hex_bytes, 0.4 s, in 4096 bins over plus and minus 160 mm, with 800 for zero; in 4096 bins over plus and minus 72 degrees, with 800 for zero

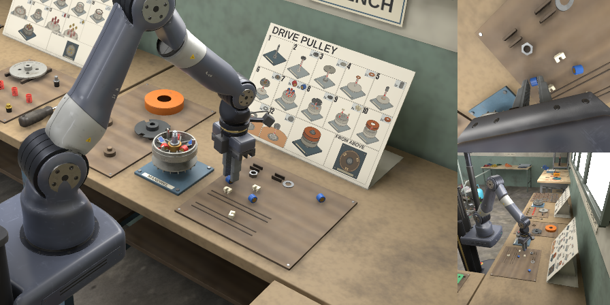R 53 974 1412, -1 100 -1, 58 0 -81, 19. Base. Camera 1000, 3 54 84, 100 -5 0

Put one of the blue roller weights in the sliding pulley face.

7FE8057CD800800800ED0800800800
